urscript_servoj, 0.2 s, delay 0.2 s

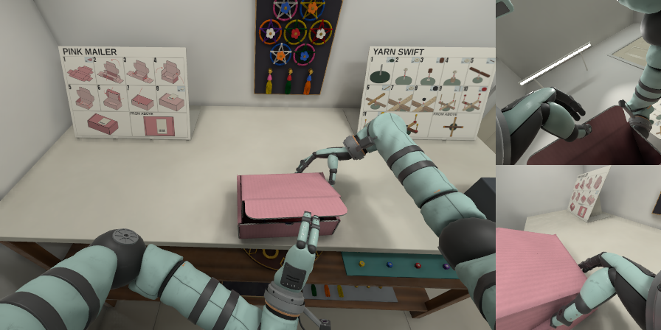R joints 61 35 -22 51 128 -107 21, 577 -174 848, -59 43 -68, 71 69 -18, 81, tips 14 -11 103, 18 88 105, 3 90 105. L joints 68 11 -101 105 -24 -129 146, 395 -116 936, 93 -37 -9, -10 0 -100, 17, tips 13 -25 104, 18 -54 105, 3 -55 105. Torso joints 197. Base. Head 0 35. Camera 177 -1 1318, 70 0 -72, 0 -100 0
servoj([1.0624, 0.6101, -0.3839, 0.8854, 2.2329, -1.8701, 0.3589]) # right
rq_move(0) # right
set_thumb([0.014, -0.011, 0.103]) # right
set_index([0.018, 0.088, 0.105]) # right
set_middle([0.003, 0.090, 0.105]) # right
servoj([1.1887, 0.2002, -1.7579, 1.8347, -0.4183, -2.2482, 2.5530]) # left
rq_move(202) # left
set_thumb([0.013, -0.025, 0.104]) # left
set_index([0.018, -0.054, 0.105]) # left
set_middle([0.003, -0.055, 0.105]) # left
set_torso([0.197])
set_base([0.000, 0.000, 0.0000])
set_head([-0.0006, 0.6140])

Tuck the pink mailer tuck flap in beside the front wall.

servoj([1.0576, 0.6098, -0.3808, 0.8893, 2.2308, -1.8654, 0.3525]) # right
set_thumb([0.009, -0.008, 0.103]) # right
set_index([0.018, 0.089, 0.104]) # right
servoj([1.2029, 0.2115, -1.7517, 1.7394, -0.4523, -2.1843, 2.6114]) # left
rq_move(198) # left
set_thumb([0.012, -0.024, 0.104]) # left
